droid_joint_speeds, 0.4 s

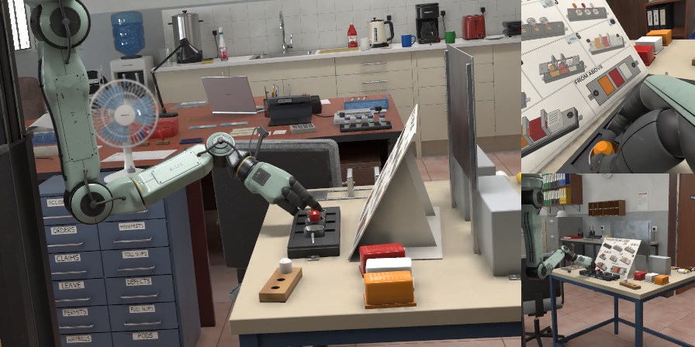R joints -27 -4 112 -45 -71 114, 599 101 59, 70 25 -67, 34 -94 0, 6, tips 22 39 148, 21 75 149, 8 54 75, -14 52 67. Torso joints 673. Base. Camera 656 -1916 557, -8 98 -20, 99 7 -9

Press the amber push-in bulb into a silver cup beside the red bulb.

[0.00, 0.00, 0.08, 0.02, -0.05, -0.06, 0.94, -0.006, -0.078, 0.030, -0.015, 0.077, 0.030, 0.000, 0.000, 0.000, 0.000, 0.000, 0.000, 0.000, 0.000, 0.000, 0.000]
